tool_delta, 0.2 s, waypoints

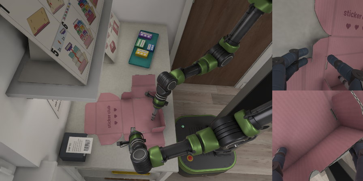R 191 987 550, 10 97 24, 41 -26 88, 126, tips 0 -75 146, 12 74 147, -12 74 146. L 45 963 340, -10 93 35, -8 -36 93, 40, tips 0 29 146, 12 -28 147, -12 -28 146. Base. Camera 1823, 6 83 55, 100 -7 0

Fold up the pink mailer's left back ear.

R499503513492499499491t500509504i500497501m500499500 L498495529491505503499t500500500i500500500m500500501 B500500500
